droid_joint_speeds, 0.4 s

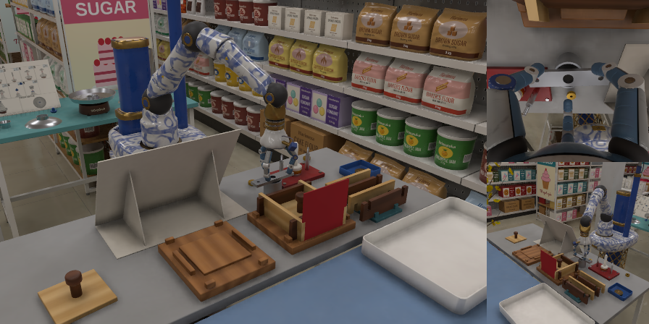R joints -15 36 8 88 -5 56 143, 544 180 95, -1 1 -100, -50 -87 -1, 82, tips 0 -49 147, 43 24 146, -42 25 146. Torso joints 507. Base. Camera 1561 -616 700, -76 51 -41, 56 83 -1

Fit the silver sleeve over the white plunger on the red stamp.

[0.02, 0.08, 0.01, 0.05, -0.02, -0.13, -0.11, 0.43, 0.000, 0.004, 0.000, -0.004, -0.001, 0.000, 0.002, -0.003, 0.000, 0.000, 0.000, 0.000, 0.000]
